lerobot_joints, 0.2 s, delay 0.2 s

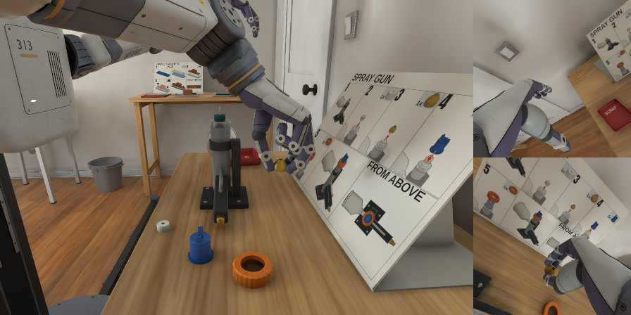R joints 102 48 -103 109 63 -67 68, 588 -187 127, 0 0 -100, 100 0 0, 14, tips 15 31 124, 24 59 126, 6 61 125, -10 43 56, -22 42 51. L joints 114 60 -74 98 84 -96 37, 537 321 378, 0 0 -100, -100 0 0, 96, tips 15 12 123, 21 -106 124, 4 -106 125, -13 -107 122, -28 -104 102. Torso joints 586. Camera 505 -605 276, 3 95 -31, 100 -3 -1
{"right_j1.pos": 102.2, "right_j2.pos": 48.5, "right_j3.pos": -102.5, "right_j4.pos": 109.1, "right_j5.pos": 62.6, "right_j6.pos": -67.4, "right_j7.pos": 68.0, "right_grip.pos": 14, "right_thumb_x.pos": 14.7, "right_thumb_y.pos": 31.4, "right_thumb_z.pos": 123.9, "right_index_x.pos": 24.0, "right_index_y.pos": 59.1, "right_index_z.pos": 125.6, "right_middle_x.pos": 6.0, "right_middle_y.pos": 61.4, "right_middle_z.pos": 124.9, "right_ring_x.pos": -9.8, "right_ring_y.pos": 42.9, "right_ring_z.pos": 55.9, "right_little_x.pos": -21.8, "right_little_y.pos": 41.8, "right_little_z.pos": 50.8, "left_j1.pos": 114.2, "left_j2.pos": 60.1, "left_j3.pos": -73.8, "left_j4.pos": 98.0, "left_j5.pos": 84.4, "left_j6.pos": -95.9, "left_j7.pos": 36.8, "left_grip.pos": 100, "left_thumb_x.pos": 15.1, "left_thumb_y.pos": 12.0, "left_thumb_z.pos": 123.1, "left_index_x.pos": 21.1, "left_index_y.pos": -105.6, "left_index_z.pos": 124.2, "left_middle_x.pos": 4.0, "left_middle_y.pos": -106.2, "left_middle_z.pos": 125.3, "left_ring_x.pos": -12.5, "left_ring_y.pos": -106.9, "left_ring_z.pos": 121.5, "left_little_x.pos": -28.1, "left_little_y.pos": -104.4, "left_little_z.pos": 102.2, "t1.pos": 586.3}

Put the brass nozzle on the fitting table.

{"right_j1.pos": 94.3, "right_j2.pos": 49.3, "right_j3.pos": -106.9, "right_j4.pos": 103.3, "right_j5.pos": 54.6, "right_j6.pos": -57.4, "right_j7.pos": 68.1, "right_grip.pos": 0, "right_thumb_x.pos": 16.0, "right_thumb_y.pos": 42.1, "right_thumb_z.pos": 121.0, "right_index_x.pos": 22.8, "right_index_y.pos": 53.1, "right_index_z.pos": 123.8, "right_middle_x.pos": 5.8, "right_middle_y.pos": 56.5, "right_middle_z.pos": 123.0, "right_ring_x.pos": -9.9, "right_ring_y.pos": 43.2, "right_ring_z.pos": 55.8, "right_little_x.pos": -21.4, "right_little_y.pos": 41.9, "right_little_z.pos": 50.7, "left_j1.pos": 114.3, "left_j2.pos": 60.1, "left_j3.pos": -73.8, "left_j4.pos": 97.9, "left_j5.pos": 84.5, "left_j6.pos": -96.0, "left_j7.pos": 36.7, "left_grip.pos": 100, "left_thumb_x.pos": 15.1, "left_thumb_y.pos": 12.0, "left_thumb_z.pos": 123.1, "left_index_x.pos": 21.1, "left_index_y.pos": -105.6, "left_index_z.pos": 124.2, "left_middle_x.pos": 4.0, "left_middle_y.pos": -106.2, "left_middle_z.pos": 125.3, "left_ring_x.pos": -12.5, "left_ring_y.pos": -106.9, "left_ring_z.pos": 121.5, "left_little_x.pos": -28.1, "left_little_y.pos": -104.4, "left_little_z.pos": 102.2, "t1.pos": 585.5}
